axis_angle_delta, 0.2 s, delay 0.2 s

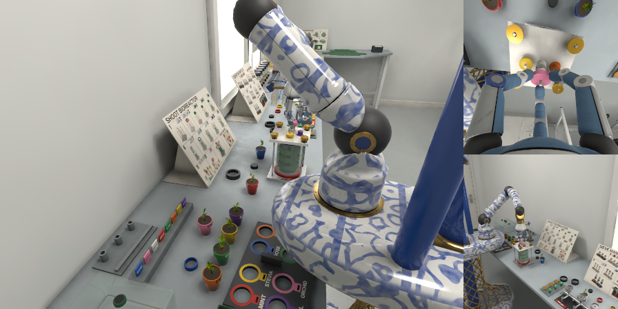R 283 -312 234, 0 0 -100, -21 -98 0, 26, tips 0 -22 145, 18 13 144, -18 8 144. Base. Camera 60 607 602, 40 -78 -48, -89 -45 -2

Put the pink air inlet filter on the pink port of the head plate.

position: 0.1 -0.2 -0.2; gripper: 1.1; thumb: 0.0 2.8 -1.5; index: -3.2 -2.2 -2.2; middle: 3.1 -1.6 -2.2
base: 0.0 0.0 0.0
